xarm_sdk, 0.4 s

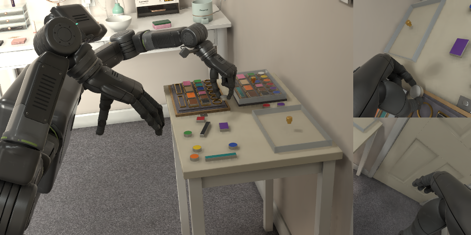R 368 -329 264, 0 0 -100, 100 0 0, 96, tips 15 -12 123, 21 106 124, 4 106 125, -13 107 122, -28 104 102. L 620 264 56, 2 -1 -100, -84 54 -3, 12, tips 15 -27 124, 15 -63 126, 6 -45 63, -10 -42 56, -22 -42 51. Base. Camera 478 -1168 684, -1 90 -44, 100 -2 -8
right.set_servo_cartesian([367.7, -328.6, 263.6, -179.9, -0.1, 90.0])
right.set_gripper_position(850)
right.move_thumb(14.9, -12.0, 123.1)
right.move_index(21.1, 105.6, 124.2)
right.move_middle(3.9, 106.3, 125.3)
right.move_ring(-12.5, 106.7, 121.6)
right.move_little(-28.2, 104.3, 102.2)
left.set_servo_cartesian([620.4, 264.3, 56.2, -178.6, 0.0, -122.8])
left.set_gripper_position(108)
left.move_thumb(14.9, -26.8, 124.5)
left.move_index(15.3, -62.9, 125.6)
left.move_middle(6.5, -45.0, 63.1)
left.move_ring(-9.8, -42.0, 56.1)
left.move_little(-22.0, -41.9, 50.9)
base.move(0.0, 0.0, 0.0)

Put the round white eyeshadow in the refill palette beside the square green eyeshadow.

right.set_servo_cartesian([368.3, -328.5, 263.1, -179.9, -0.1, 90.0])
left.set_servo_cartesian([601.6, 368.8, 55.5, -179.0, -0.2, -124.1])
left.set_gripper_position(0)
left.move_thumb(15.6, -35.7, 122.8)
left.move_index(16.5, -54.4, 123.4)
left.move_middle(6.4, -45.1, 63.0)
left.move_ring(-9.9, -42.2, 56.0)
left.move_little(-21.7, -41.9, 50.8)
base.move(0.0, 0.2, 0.0)
